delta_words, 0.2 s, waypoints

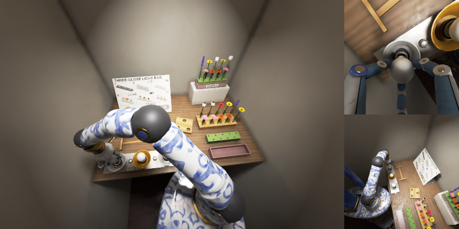R -331 660 208, 0 100 1, 57 1 -82, 47, tips 0 -31 146, 27 16 147, -28 16 146. Base. Camera 778, 0 79 61, 100 0 0

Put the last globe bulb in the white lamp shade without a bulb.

R right 1 down 9 close 15t500507498i489494496m511495496 B500500500
